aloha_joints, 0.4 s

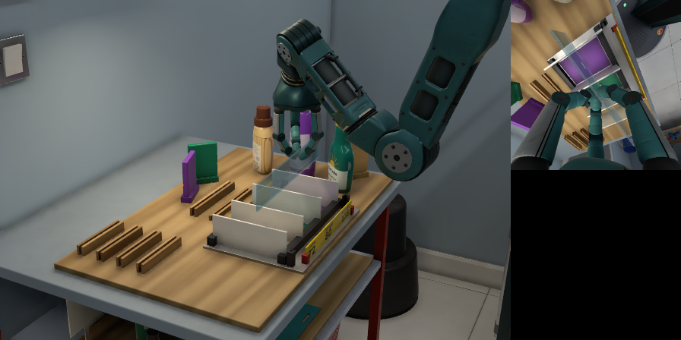R joints 36 12 122 -35 -107 -143, 327 -255 1020, -3 1 -100, 4 100 1, 0, tips 0 -7 151, 10 6 153, -6 3 151. Torso joints 787. Base. Camera 490 1038 1519, -6 -92 -38, -100 6 0
[0.627, 0.207, 2.135, -0.607, -1.872, -2.491, 0.00, 0.000, -0.007, 0.151, 0.010, 0.006, 0.153, -0.006, 0.003, 0.151, 0.787, 0.000, 0.000, 0.000]

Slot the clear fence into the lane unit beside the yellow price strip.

[0.617, -0.022, 2.290, -0.587, -1.831, -2.457, 0.09, 0.000, 0.010, 0.141, -0.015, -0.009, 0.134, 0.015, -0.009, 0.134, 0.787, 0.000, 0.000, 0.000]
